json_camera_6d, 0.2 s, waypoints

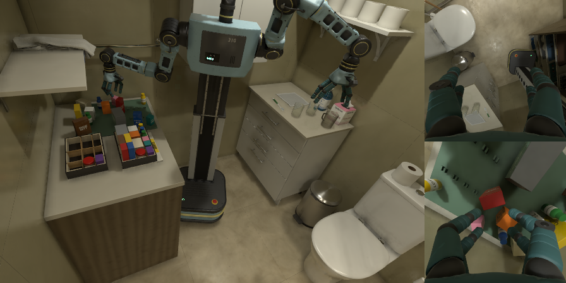R -592 -296 1348, -13 76 64, -46 53 -71, 44, tips 19 -30 131, 19 30 131, -19 30 131, -19 -30 131. L 497 -175 945, -13 76 64, -99 -10 -8, 112, tips 19 66 131, 19 -66 131, -19 -66 131, -19 66 131. Base. Camera 863, 13 -76 -64
{"right": {"position": [-0.592, -0.296, 1.348], "rotation": [0.878, 0.390, -0.279, -0.461, 0.527, -0.714], "gripper": 0.044, "thumb": [0.019, -0.030, 0.131], "index": [0.019, 0.030, 0.131], "middle": [-0.019, 0.030, 0.131], "ring": [-0.019, -0.030, 0.131]}, "left": {"position": [0.497, -0.175, 0.945], "rotation": [0.000, 0.645, -0.764, -0.991, -0.099, -0.085], "gripper": 0.112, "thumb": [0.019, 0.066, 0.131], "index": [0.019, -0.066, 0.131], "middle": [-0.019, -0.066, 0.131], "ring": [-0.019, 0.066, 0.131]}, "base": [0.000, 0.000, 0.000]}

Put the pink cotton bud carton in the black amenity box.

{"right": {"position": [-0.595, -0.300, 1.357], "rotation": [0.878, 0.389, -0.280, -0.461, 0.526, -0.715], "gripper": 0.044, "thumb": [0.019, -0.030, 0.131], "index": [0.019, 0.030, 0.131], "middle": [-0.019, 0.031, 0.131], "ring": [-0.019, -0.030, 0.131]}, "left": {"position": [0.496, -0.177, 0.945], "rotation": [0.001, 0.644, -0.765, -0.992, -0.099, -0.084], "gripper": 0.112, "thumb": [0.019, 0.066, 0.131], "index": [0.019, -0.066, 0.131], "middle": [-0.019, -0.066, 0.131], "ring": [-0.019, 0.066, 0.131]}, "base": [0.000, 0.000, 0.000]}
